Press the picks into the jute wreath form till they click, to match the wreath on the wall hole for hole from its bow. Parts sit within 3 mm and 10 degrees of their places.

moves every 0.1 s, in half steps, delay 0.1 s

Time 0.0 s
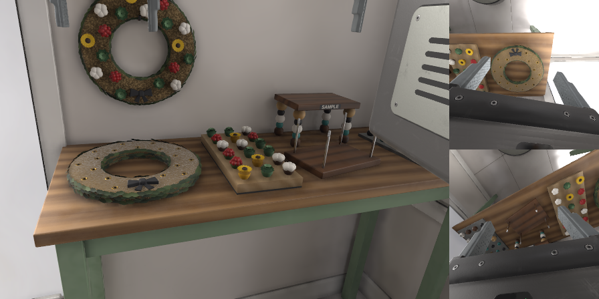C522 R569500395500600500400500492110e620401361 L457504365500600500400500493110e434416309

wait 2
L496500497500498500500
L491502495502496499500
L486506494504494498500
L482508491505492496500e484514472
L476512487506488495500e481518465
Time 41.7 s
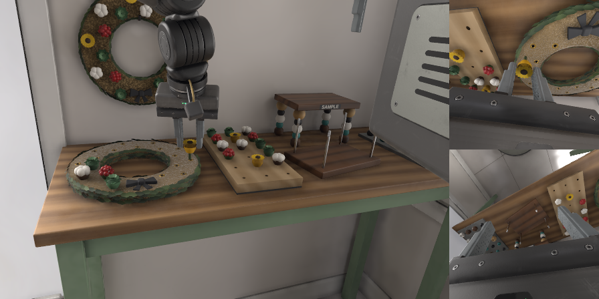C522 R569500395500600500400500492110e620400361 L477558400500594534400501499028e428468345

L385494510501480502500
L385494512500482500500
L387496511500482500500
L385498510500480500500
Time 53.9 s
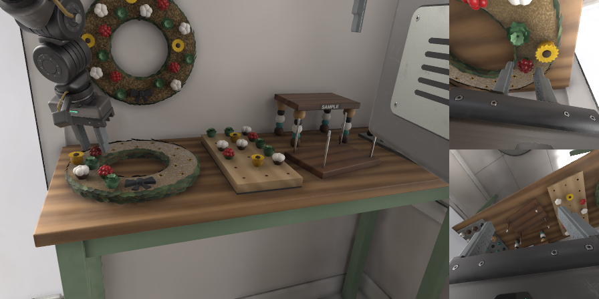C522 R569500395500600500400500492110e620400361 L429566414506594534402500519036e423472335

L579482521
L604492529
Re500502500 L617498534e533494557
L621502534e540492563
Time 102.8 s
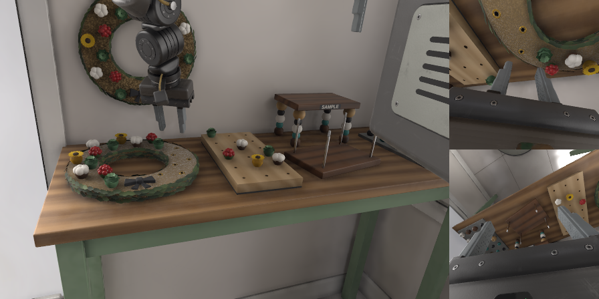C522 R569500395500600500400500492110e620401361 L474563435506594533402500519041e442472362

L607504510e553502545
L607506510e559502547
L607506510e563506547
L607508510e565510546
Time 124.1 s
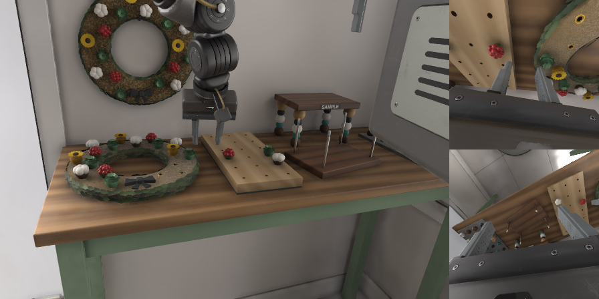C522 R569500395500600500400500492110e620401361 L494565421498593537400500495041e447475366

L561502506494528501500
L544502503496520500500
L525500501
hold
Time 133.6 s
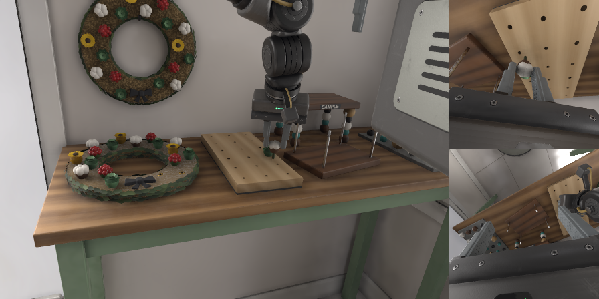C522 R570500395500600500400500492110e620400361 L525562415506594534402500519028e466474379

L392494466e401490444
L393488468
L394490465
L394490465
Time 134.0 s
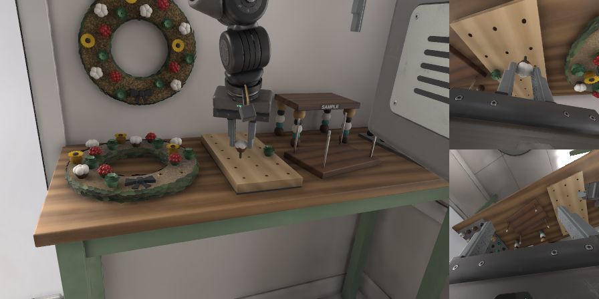C522 R569500395500600500400500492110e620400361 L502561408506594534402500519028e447472366

L392490466
L392490466
L405492469
L426494476e452494434
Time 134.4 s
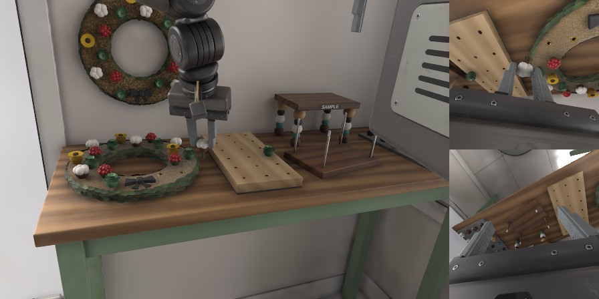C522 R569500395500600500400500492110e620400361 L483559402506594534402500519028e431472349

L453496485
hold
hold
hold
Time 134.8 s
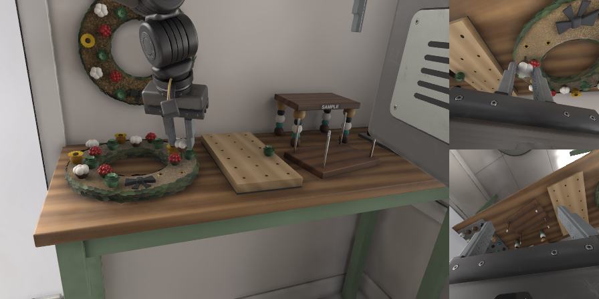C522 R569500395500600500400500492110e620401360 L479559400506594534402500519028e428472344

hold
L500526500
L500550500
L499558498
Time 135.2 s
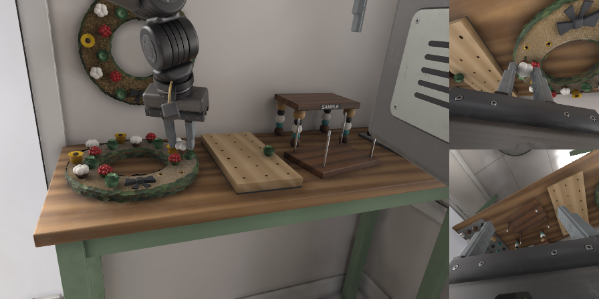C522 R569500395500600500400500492110e620401360 L479563400506594533402500518028e428474344

L500546500
L500538500
L500534500
L500522500
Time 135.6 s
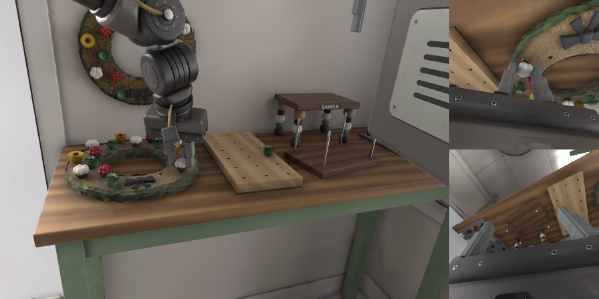C522 R569500395500600500400500492110e620401360 L478571401506594534402500518028e428479345

hold
L499502498
L499492498
L499490498
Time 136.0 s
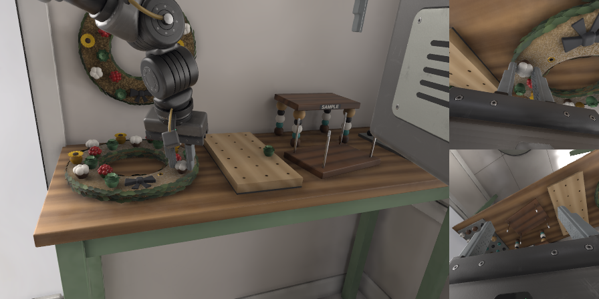C522 R569500395500600500400500492110e620401361 L479571400506594534402500519028e428479345

hold
hold
hold
hold
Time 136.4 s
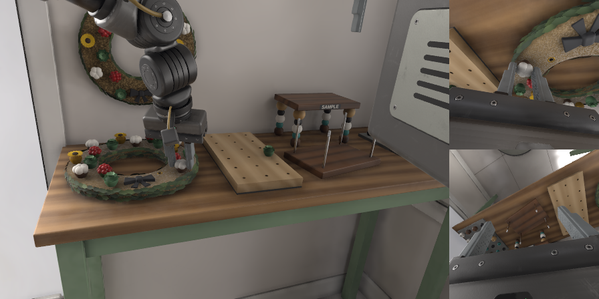C522 R569500395500600500400500492110e620401360 L478570400507594534402500518028e428479344

L502498499
L502502499500500500510
L502502499500500500508
hold
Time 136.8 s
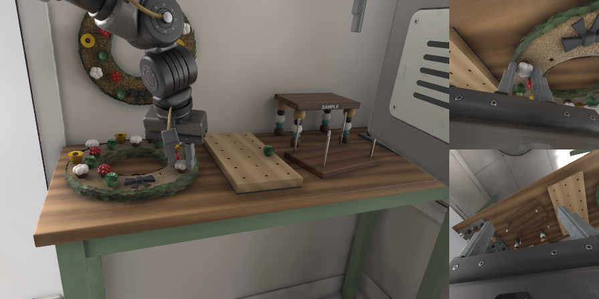C522 R569500395500600500400500492110e620401360 L479571400507594534402501518038e428479345

hold
L500496500
L500476500e498478501
L504454503500500500505
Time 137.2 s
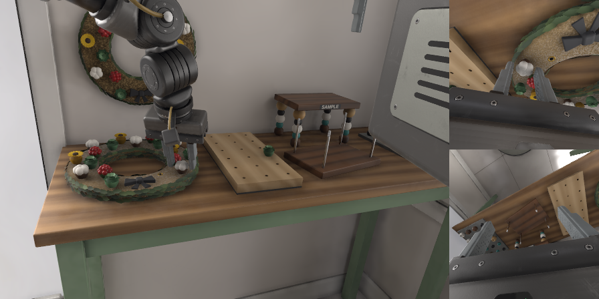C522 R569500395500600500400500492110e620401361 L478568400507594534402500518036e428478345

L525460515
L555482531
L581498547
L594502556
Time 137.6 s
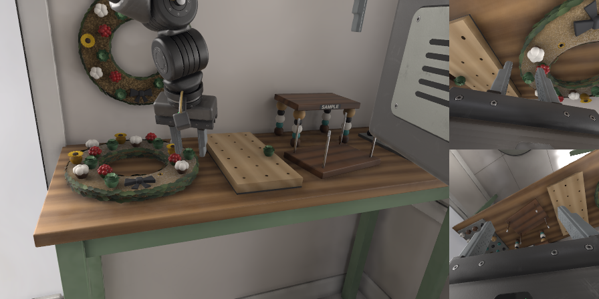C522 R569500395500600500400500492110e620401361 L487564405507594534402500518041e434475353

L602502559e585496592
L604502558
L602500557
L602500559
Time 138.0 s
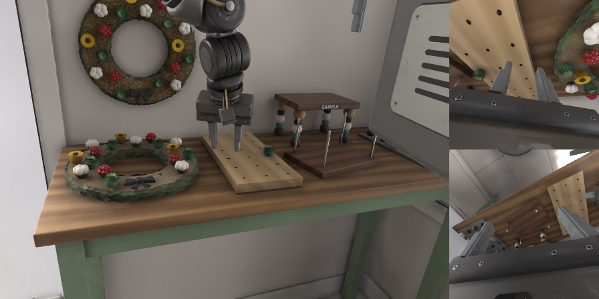C522 R569500395500600500400500492110e620400361 L509565418506594533402500518041e451475369

L601500560
L599502556
L580502545e583498542
L559500534e562500527
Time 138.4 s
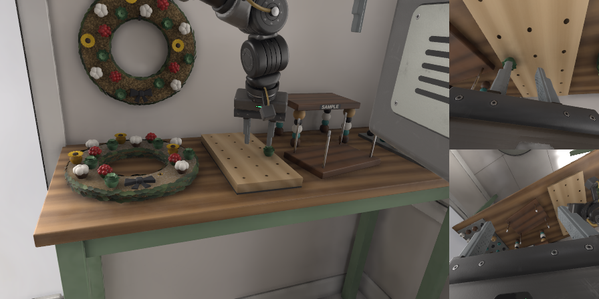C522 R569500395500600500400500492110e620400361 L525565427506594533402500518041e469476380

L529496519e531496514
L512498505
hold
hold
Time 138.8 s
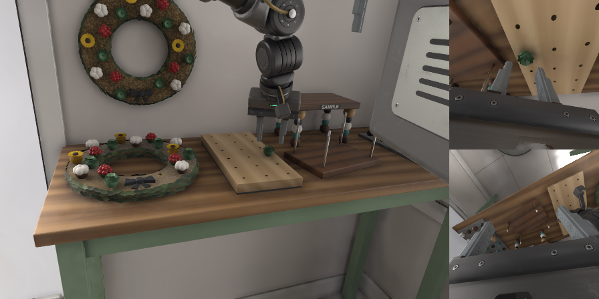C522 R569500395500600500400500492110e620401361 L529565430507594533402500518041e474476382

hold
L500518500
L499534498
L497536499
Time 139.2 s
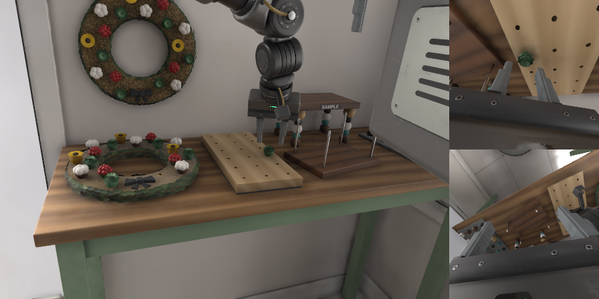C522 R569500395500600500400500492110e620401361 L529568430506594533402500518041e474478382

L500522500
L500510500
hold
hold
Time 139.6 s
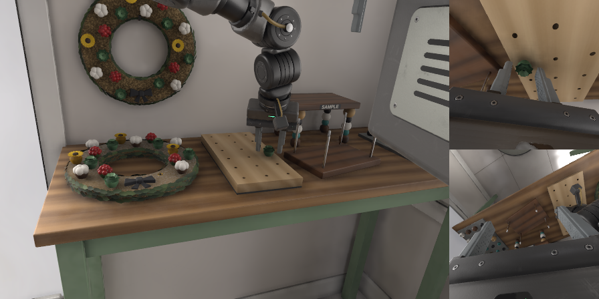C522 R569500395500600500400500492110e620401361 L529571430507594533402500518041e474480382

L500500500500502500478
hold
hold
hold
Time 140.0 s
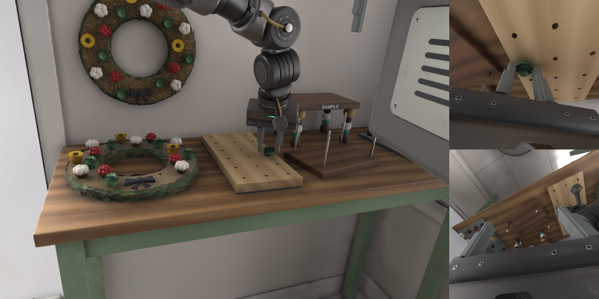C522 R569500395500600500400500492110e620401361 L528571430507594533402500519028e474480382

L500494500
L500470500
L496444497
L475442485500502500500
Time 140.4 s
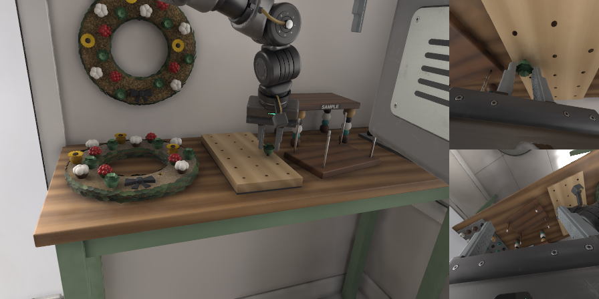C522 R569500395500600500400500492110e620401361 L528566430507594534402500519028e473477381

L447458470500506500500e440464474
L419474457500510500500
L403480452500512500500
L396488446498512501500
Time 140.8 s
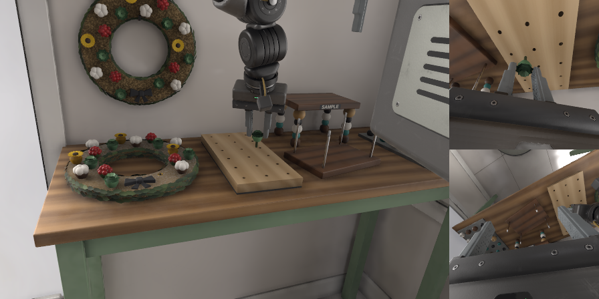C522 R569500395500600500400500492110e620401361 L513559421509594533403500526028e458472374

L395488445500512500500
L398490446500512500500e406490421
L397492444500514500500
L398494446498514501500
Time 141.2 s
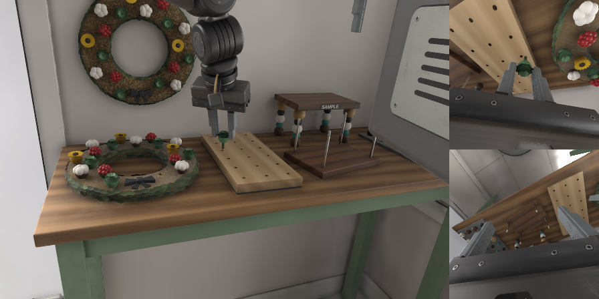C522 R569500395500600500400500492110e620401361 L495558412511594533406500533028e439471359

L397498444498512501500
L396500446500512500500
L400504446500512500500
L419506457500510500500
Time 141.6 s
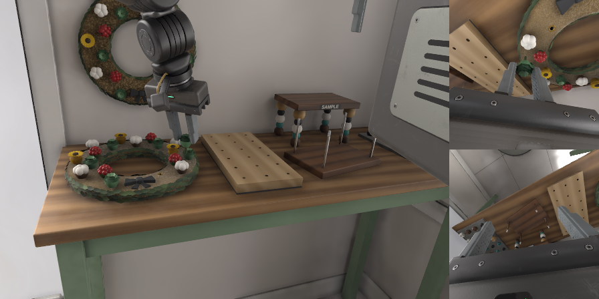C522 R569500395500600500400500492110e620401361 L475558402514594531409500541028e425472339

L442508468500506500500e472500443
L471506485500504500500
hold
hold
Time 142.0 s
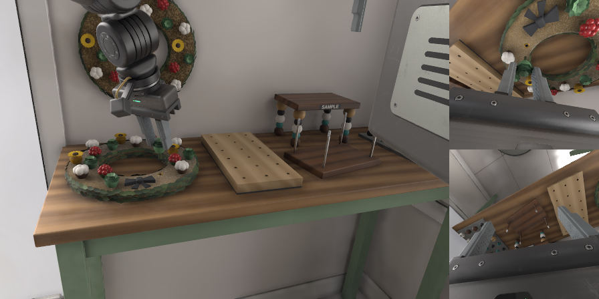C522 R569500395500600500400500492110e620401361 L468559398515594531410500544028e421472331

L502500499
hold
L499514498
L501538497
